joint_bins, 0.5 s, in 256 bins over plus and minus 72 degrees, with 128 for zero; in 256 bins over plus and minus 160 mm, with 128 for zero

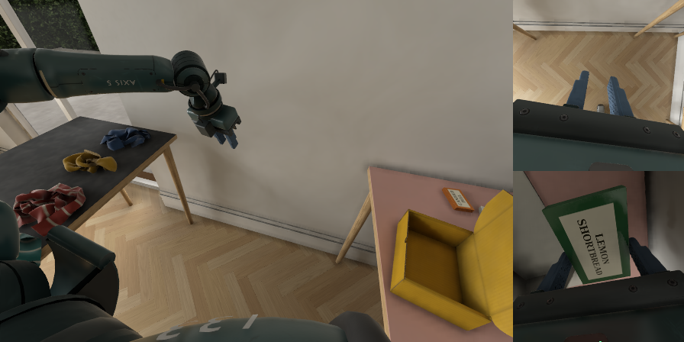R joints 70 106 -112 65 -71 61 -46, 104 -743 106, -13 -1 -99, -3 -100 1, 84. L joints 120 61 -120 108 -92 64 39, 513 295 307, 40 -5 -92, -13 -99 0, 30. Torso joints 478. Base. Head 24 41. Camera 107 33 614, 69 30 -66, 40 -92 0

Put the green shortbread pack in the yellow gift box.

123 145 162 148 113 154 138 177 128 128 128 128 128 128 128 69 127 128 128 128 128 128
